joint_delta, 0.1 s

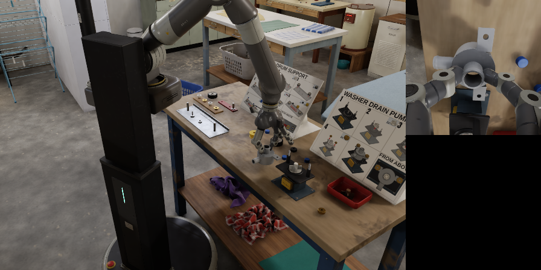R joints 82 44 17 116 -37 29 -27, 244 -436 95, 0 0 -100, 93 -38 0, 23, tips 0 -25 175, 30 111 168, 0 22 177, -30 109 169. Torso joints 924. Base. Camera -867 -898 866, 70 49 -51, 56 -83 -2

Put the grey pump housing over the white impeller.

R510482512504506520484485t500522491i500495503m500467485r500499500
